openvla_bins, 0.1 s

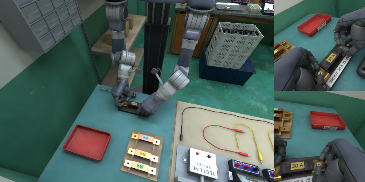R -63 67 727, 27 80 54, -71 54 -45, 6, tips 17 32 106, 18 62 108, 6 43 74, -10 40 66, -21 39 60. L 33 87 709, -25 40 88, 71 -54 45, 6, tips 18 -32 106, 18 -62 108, 6 -43 74, -10 -40 66, -21 -39 59. Base. Camera 633, 0 -64 -77

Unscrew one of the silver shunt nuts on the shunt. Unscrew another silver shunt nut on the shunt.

128 128 128 128 128 128 13 127 130 128 128 126 128 128 128 128 128 128 128 128 128 128 128 128 128 128 128 128 12 128 126 128 128 130 128 128 128 128 128 128 128 128 128 128 128 128 128
